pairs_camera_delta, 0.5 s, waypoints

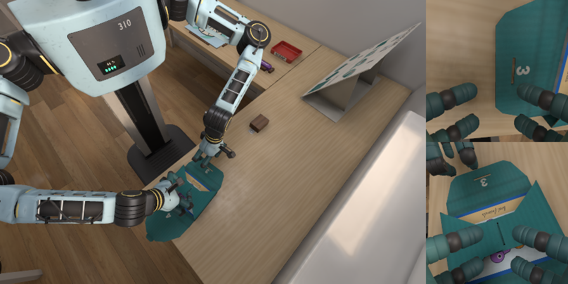R -95 161 644, 44 4 90, 56 77 -31, 25, tips 19 -20 109, 19 22 109, -19 22 109, -19 -21 109. L -19 66 738, -16 60 78, -61 56 -55, 35, tips 19 26 110, 19 -26 110, -19 -26 110, -19 26 110. Base. Camera 694, 0 -49 -87

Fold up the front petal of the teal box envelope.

R: position x=-1 y=+9 z=+13 rotation rx=+1.2 ry=+0.7 rz=-20.1 grip=-13 thumb thumb_x=+0 thumb_y=+4 thumb_z=-2 index index_x=+0 index_y=-7 index_z=-4 middle middle_x=+0 middle_y=-7 middle_z=-4 ring ring_x=+0 ring_y=+7 ring_z=-3 | L: position x=-13 y=+20 z=+5 rotation rx=-0.1 ry=+0.0 rz=+0.0 grip=+1 thumb thumb_x=+0 thumb_y=+0 thumb_z=+0 index index_x=+0 index_y=-1 index_z=+0 middle middle_x=+0 middle_y=+0 middle_z=+0 ring ring_x=+0 ring_y=+0 ring_z=+0 | base forward=+0 left=+0 turn_left=+0.0
